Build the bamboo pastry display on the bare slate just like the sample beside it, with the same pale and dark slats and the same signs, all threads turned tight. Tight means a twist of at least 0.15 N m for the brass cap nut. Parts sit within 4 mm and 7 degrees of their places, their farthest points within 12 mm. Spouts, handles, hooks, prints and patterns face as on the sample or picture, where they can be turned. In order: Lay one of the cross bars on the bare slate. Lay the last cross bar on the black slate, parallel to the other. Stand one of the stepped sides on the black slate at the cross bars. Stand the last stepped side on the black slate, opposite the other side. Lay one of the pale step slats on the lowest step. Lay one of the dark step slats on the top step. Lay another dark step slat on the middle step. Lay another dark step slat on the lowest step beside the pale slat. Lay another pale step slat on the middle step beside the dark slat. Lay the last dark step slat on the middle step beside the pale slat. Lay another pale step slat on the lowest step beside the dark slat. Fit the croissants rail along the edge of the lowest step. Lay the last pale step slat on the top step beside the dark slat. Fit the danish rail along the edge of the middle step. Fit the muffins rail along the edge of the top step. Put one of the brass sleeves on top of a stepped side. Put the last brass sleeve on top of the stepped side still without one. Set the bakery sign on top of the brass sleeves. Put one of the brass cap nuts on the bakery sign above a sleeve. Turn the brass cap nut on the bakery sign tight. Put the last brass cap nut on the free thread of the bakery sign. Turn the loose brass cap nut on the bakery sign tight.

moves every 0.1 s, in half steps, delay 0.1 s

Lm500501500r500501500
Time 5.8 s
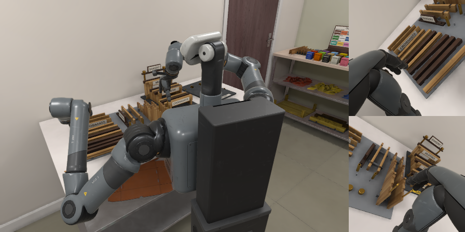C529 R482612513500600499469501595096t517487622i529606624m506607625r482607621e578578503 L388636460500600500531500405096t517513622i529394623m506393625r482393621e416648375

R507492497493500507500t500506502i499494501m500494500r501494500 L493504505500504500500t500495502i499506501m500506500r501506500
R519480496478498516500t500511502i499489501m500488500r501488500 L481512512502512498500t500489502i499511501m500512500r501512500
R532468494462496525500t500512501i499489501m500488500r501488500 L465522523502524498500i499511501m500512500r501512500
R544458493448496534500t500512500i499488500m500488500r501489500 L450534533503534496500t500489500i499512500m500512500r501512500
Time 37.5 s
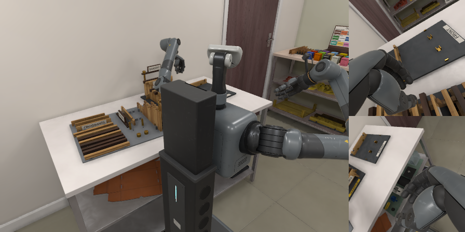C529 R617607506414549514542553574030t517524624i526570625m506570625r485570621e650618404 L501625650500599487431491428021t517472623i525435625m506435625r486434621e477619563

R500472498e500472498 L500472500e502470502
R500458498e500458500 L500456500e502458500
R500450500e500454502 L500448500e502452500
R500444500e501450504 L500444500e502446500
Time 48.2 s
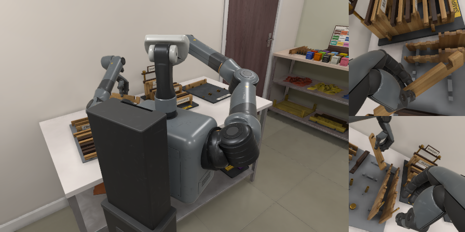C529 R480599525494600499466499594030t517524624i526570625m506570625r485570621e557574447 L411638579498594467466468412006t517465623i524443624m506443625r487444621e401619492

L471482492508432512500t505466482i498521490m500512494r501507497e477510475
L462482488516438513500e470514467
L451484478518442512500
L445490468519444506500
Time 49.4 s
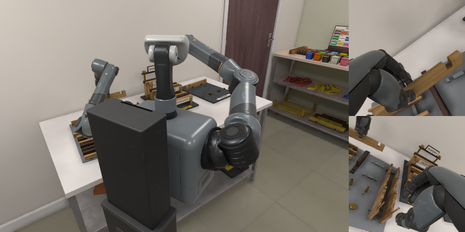C529 R480599525494600499466499594030t517524624i526570625m506570625r485570621e557574447 L390634569515599495555487418005t517464622i524442624m506443625r487444621e391632475

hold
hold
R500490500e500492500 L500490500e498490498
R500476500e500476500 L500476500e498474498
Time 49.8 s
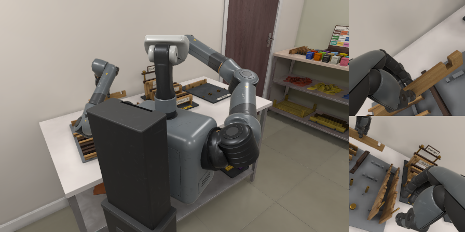C529 R480599525494600499466499594030t517524624i526570625m506570625r485570621e557574447 L390634569515599494555487418005t517464622i524442624m506443625r487444621e391632475

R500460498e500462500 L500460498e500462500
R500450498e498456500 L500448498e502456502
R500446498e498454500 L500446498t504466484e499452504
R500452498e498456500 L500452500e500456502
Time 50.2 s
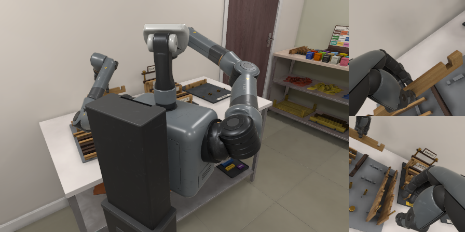C529 R480589525494600499467499594030t517524624i526570625m506570625r485570621e557567447 L390624569515599494555487418005t517464622i524442624m506443625r487444621e391624475

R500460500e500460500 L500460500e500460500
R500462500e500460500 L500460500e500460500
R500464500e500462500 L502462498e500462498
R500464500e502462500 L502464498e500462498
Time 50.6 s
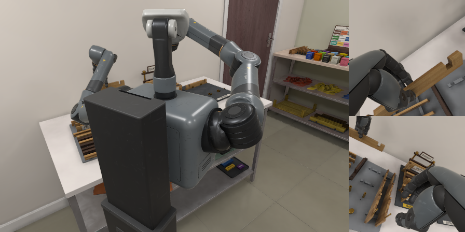C529 R480580525494600499466499594030t517524624i526570625m506570625r485570621e557558447 L390615569515599494555487418006t517465623i524442624m506443625r487445621e391615475

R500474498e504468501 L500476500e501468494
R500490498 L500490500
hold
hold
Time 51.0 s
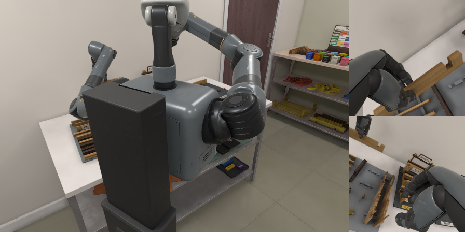C529 R480576525494600499466499594030t517524624i526570625m506570625r485570621e557552447 L391611568515599494555487418006t517465623i524442624m506443625r487445621e391609474

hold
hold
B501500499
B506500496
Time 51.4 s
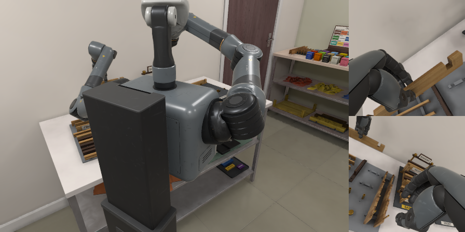C529 R480576525494600499466499594030t517524624i526570625m506570625r485570621e557552447 L391611569515599494555487418006t517465623i524442624m506443625r487445621e391609475

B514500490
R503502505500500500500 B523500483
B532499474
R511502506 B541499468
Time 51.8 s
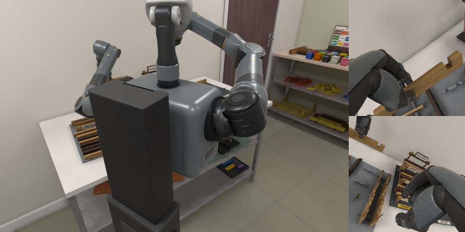C529 R484576529494600500468498595030t517524624i526570625m506570625r485570621e561552450 L396611574515599494554487417006t517465623i524442624m506443625r487445621e396609481

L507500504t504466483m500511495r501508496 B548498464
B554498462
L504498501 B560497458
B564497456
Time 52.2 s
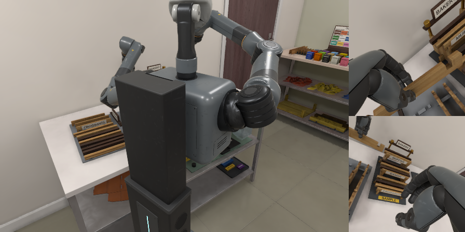C529 R514576546494600500479499598030t517524624i526570625m506570625r485570621e579552458 L432611601514599492544487411006t517465623i524442624m506443625r487445621e417609504

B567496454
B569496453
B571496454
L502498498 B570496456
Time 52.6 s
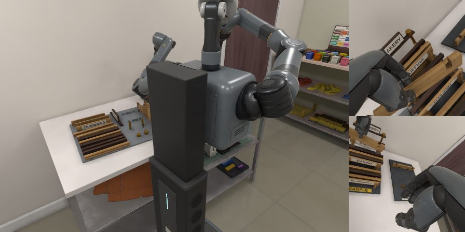C529 R554576563494600501493499600030t517524624i526570625m506570625r485570621e604552466 L480611629513599490531487406006t517465623i524442624m506443625r487445621e451609535

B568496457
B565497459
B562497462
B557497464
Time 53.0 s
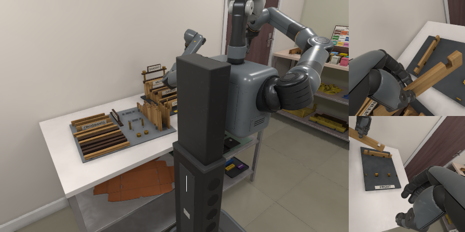C529 R595576575494600502506499600030t517524624i526570625m506570625r485570621e632552472 L530612650511599488519487403006t517465623i524442624m506443625r487445621e489609561

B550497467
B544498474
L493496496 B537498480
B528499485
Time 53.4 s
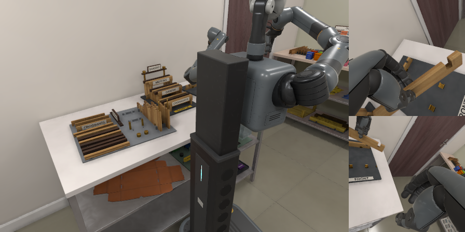C529 R626576580494600502516499599030t517524624i526570625m506570625r485570621e653552474 L568612661510599487509487401006t517465623i524442624m506443625r487445621e520609577

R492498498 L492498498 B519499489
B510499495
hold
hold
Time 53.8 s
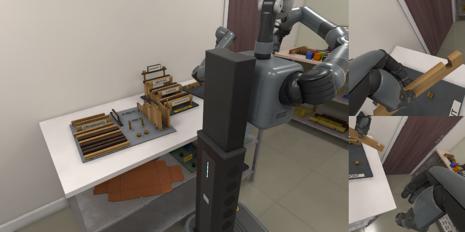C529 R635577581494600502518499598030t517524624i526570625m506570625r485570621e662552475 L580612664509599487506487401006t517465623i524442624m506443625r487445621e533609582

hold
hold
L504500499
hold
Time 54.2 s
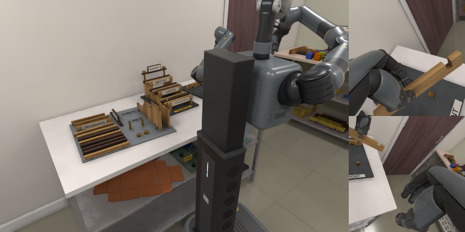C529 R634576581494600502518499598030t517524624i526570625m506570625r485570621e661552475 L579611664510599487506487401006t517465623i524442624m506443625r487445621e532609582

hold
hold
hold
hold
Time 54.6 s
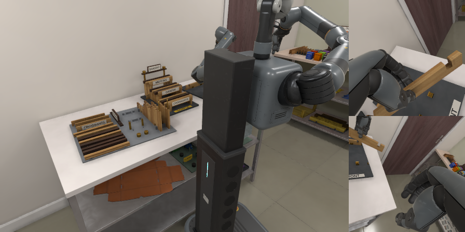C529 R634576581494600502519499598030t517524624i526570625m506570625r485570621e661552474 L579611664510599487506487401006t517465623i524442624m506443625r487445621e533609582

L496524501500492500500 B500500500
L489554502500480500500t503466483r500506497
L481588502500468500500
L474614505500460500500
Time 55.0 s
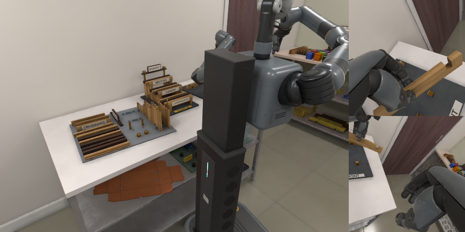C529 R634576581494600502519499598030t517524624i526570625m506570625r485570621e661552474 L578619664511599488516487402006t517465623i524442624m506443625r487445621e532612580

L473628505500458500500
L474626505500458500500e501540465
L479612504500462500500e504532472
L481596502502470500500e508528479
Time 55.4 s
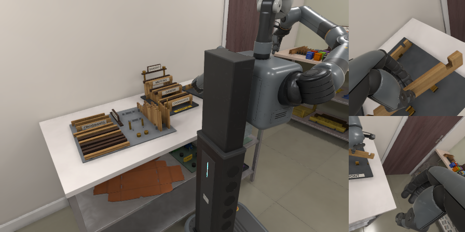C529 R634576581494600502519499598030t517524624i526570625m506570625r485570621e661552474 L572646665514599492545486412006t517465623i524442624m506443625r487445621e532622573

L487572502502480500500e507520485
L494548501500488500500
L498522500
hold
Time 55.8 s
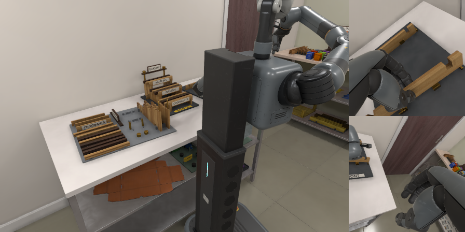C529 R634576581494600502519499598030t517524624i526570625m506570625r485570621e661552474 L570659666515599494556487418006t517465623i524442624m506443625r487445621e533626569

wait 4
L500498500
hold
hold
L500500498502500500500
L498506498505500503500
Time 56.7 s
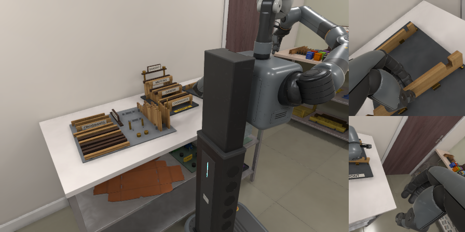C529 R634576581494600502519499598030t517524624i526570625m506570625r485570621e661552474 L570660666515599494556487418006t517465623i524442624m506443625r487445621e534626569

L499510496509500504500
L499510496509500504500
L498510498507500504500
L498510498
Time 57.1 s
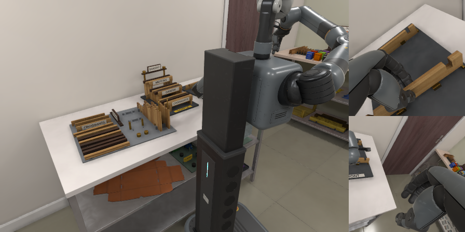C529 R634576581494600502519499598030t517524624i526570625m506570625r485570621e661552474 L570662665512599500557493418006t517465623i524442624m506443625r487445621e532627567

L498512498
L500512500
L500510500
L500510500
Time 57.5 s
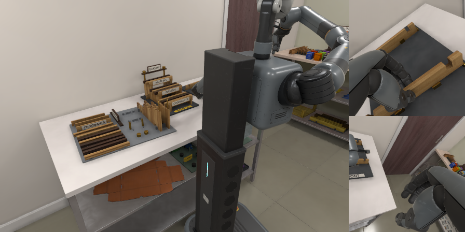C529 R634576581494600502519499598030t517524624i526570625m506570625r485570621e661552474 L570665665512599501557494418006t517465623i524442624m506443625r487445621e532628566

L500512498
L500512498
L500508500
hold
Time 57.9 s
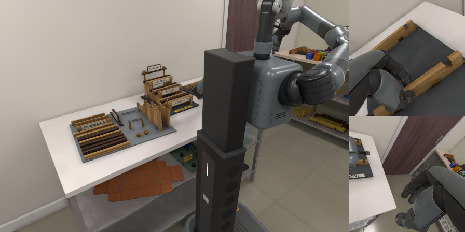C529 R634576581494600502519499598030t517524624i526570625m506570625r485570621e661552474 L570667665512599501557494418006t517465623i524442624m506443625r487445621e532629565

hold
L500500500t502473488i499518492m500509496r500505498
Lt500489497i500507498m500503499r500502499
Lt500501500i500499500m500499500r500499500
Lt500501500i500499500m500499500r500499500
Lt500501500i500498500m500498500r500498500
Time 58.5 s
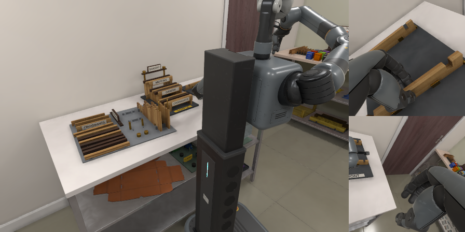C529 R634576581494600502519499598030t517524624i526570625m506570625r485570621e661552474 L570667665512599501557494418008t517466623i525442625m506442625r487444621e532629566

Lt500501500i500498500m500498500r500498500
Lt500504500i500495500m500494500r499494500
Lt500506500i501494500m500494500r499492500
Lt500504500i500496500m500495499
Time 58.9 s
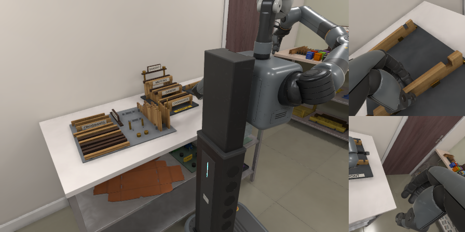C529 R634576581494600502519499598030t517524624i526570625m506570625r485570621e661552474 L570668665512599501557494418015t517469623i525437625m506438625r486439621e532629566

hold
L500498498
L500484498
L500468500
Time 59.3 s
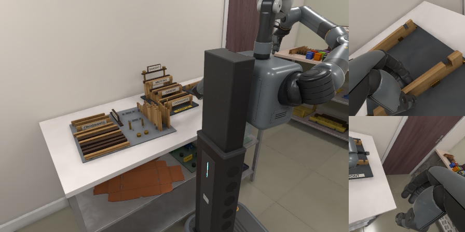C529 R634576581494600502519499598030t517524624i526570625m506570625r485570621e661552474 L570667665512599501557494418022t517472623i525434625m506434624r486434621e532629565

L500452500
L500442500
L500446500
L500460500
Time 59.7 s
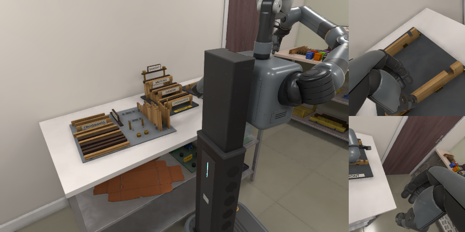C529 R634576581494600502519499598030t517524624i526570625m506570625r485570621e661552474 L570657665512599501557494418022t517472623i525434625m506434624r486434621e532627567

L500480498
hold
hold
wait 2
Rt500502500i500497500m500498500r500497500 L506486483502512500500t500502500i500497500m500498500r500497500e478498489
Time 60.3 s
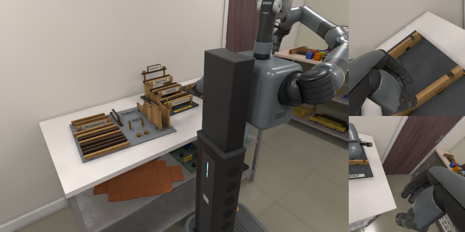C529 R634576581494600502519499598030t517524624i526570625m506570625r485570621e661552474 L570653665512599501557494418022t517472623i525434625m506434624r486434621e532626568

Rt500503500m500499500r500495500 L516468460504528499500t500504500i500496500m500496500r500495500e461500474
Rt501514497i499492498m500496499 L525448436507546495500e448502457
Rt500501500i500498500m500499500 L532436415507560493500i500498500r500498500e441502447
Rt501509498i499494499m500496499 L536428405508568491500e442498445
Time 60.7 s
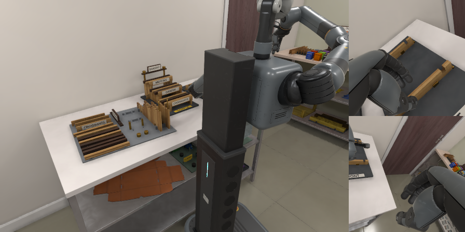C529 R634576581494600502519499598022t517528623i525566625m506568625r486566621e661552474 L573647658513599502539496408028t517475623i526431625m506431624r485430621e525626563

Rt499496501i500501500m500499500 L538426402508570491500e447494450
Rt500503499i500498499m500498499 L538426404506570491500
Rt499495502i500503501m500500501 L538426404504572491500
Rt500497501i500502501 L538426404502572488500
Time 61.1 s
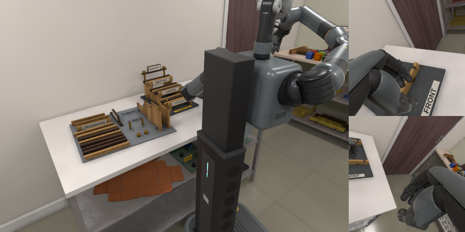C529 R634576581494600502519499598016t517532623i525563624m506565624r486566621e661552474 L581631637520598500490502401029t517476623i526430625m506430624r485430621e514625553

L538426404500572488500
L540426404498572487500
Rt500499500 L540424404497572487500
L540426406496572489500
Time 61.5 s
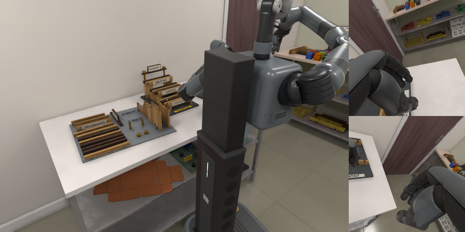C529 R634576581494600502519499598020t517529624i525565625m506566625r486566621e661552474 L589615616525596490441507419029t517476623i526430625m506430624r485430621e511624550

L542426406494574489500
L542424406492574490500
L540424406492572490500e519456567
L542424404489572492500e520446571
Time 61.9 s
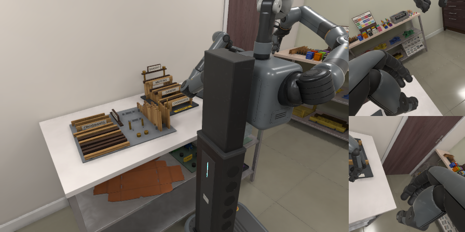C529 R634576581494600502519499598021t517528624i525565625m506566625r486566621e661552474 L598599595523594474409511460029t517476623i526430625m506430624r485430621e516622561

L542426406487570491500e540450575
L538432416487564493500
L533442429489556496500
L525456448493542496500
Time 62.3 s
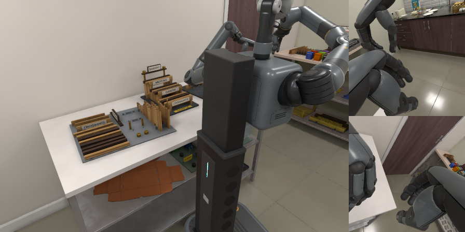C529 R634576581495600502519499598021t517528624i525565625m506566625r486566621e661552474 L605586577512591461401515503029t517476623i526430625m506430624r485430621e523611576

L517470465494526499500
L508484481496512499500
hold
hold
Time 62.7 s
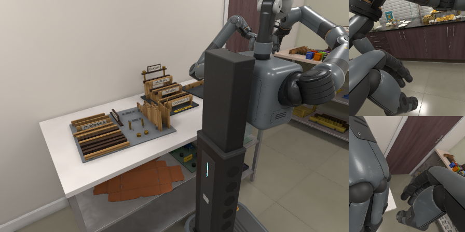C529 R634576581494600502519499598021t517528624i525565625m506566625r486566621e661552474 L610577567502589454406517529029t517476623i526430625m506430624r485430621e529605583

hold
L500498500
hold
R503504495499500506500
